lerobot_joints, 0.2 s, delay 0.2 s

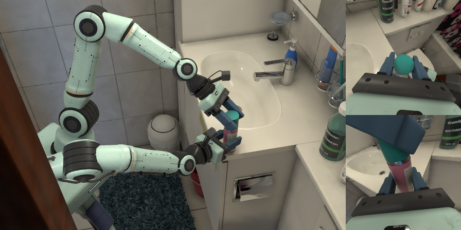R joints -41 64 4 73 117 27 27, 385 413 949, 23 95 -21, 97 -24 0, 43. L joints 20 -8 -6 115 31 12 125, 396 408 1032, 76 11 -64, 14 -99 0, 46. Torso joints 287. Camera 753 -368 1859, -44 58 -69, 82 58 -4
{"right_j1.pos": -41.0, "right_j2.pos": 64.3, "right_j3.pos": 4.3, "right_j4.pos": 72.9, "right_j5.pos": 116.9, "right_j6.pos": 26.7, "right_j7.pos": 27.4, "right_grip.pos": 46, "left_j1.pos": 19.8, "left_j2.pos": -7.8, "left_j3.pos": -5.7, "left_j4.pos": 115.2, "left_j5.pos": 30.6, "left_j6.pos": 11.7, "left_j7.pos": 124.8, "left_grip.pos": 49, "t1.pos": 286.5}

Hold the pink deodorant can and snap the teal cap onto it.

{"right_j1.pos": -40.9, "right_j2.pos": 64.6, "right_j3.pos": 4.4, "right_j4.pos": 72.5, "right_j5.pos": 116.5, "right_j6.pos": 26.6, "right_j7.pos": 27.8, "right_grip.pos": 36, "left_j1.pos": 13.6, "left_j2.pos": -6.3, "left_j3.pos": -12.4, "left_j4.pos": 116.6, "left_j5.pos": 39.8, "left_j6.pos": 9.5, "left_j7.pos": 114.7, "left_grip.pos": 37, "t1.pos": 286.5}
